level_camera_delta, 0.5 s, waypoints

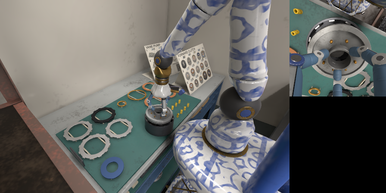R 69 439 558, -1 100 -1, -74 -1 -68, 45, tips 0 -27 146, 29 16 146, -28 15 146. Base. Camera 562, 0 54 84, 100 1 0

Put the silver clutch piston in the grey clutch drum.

R506499508501500499485t500520491i471484486m528485486 B500500500
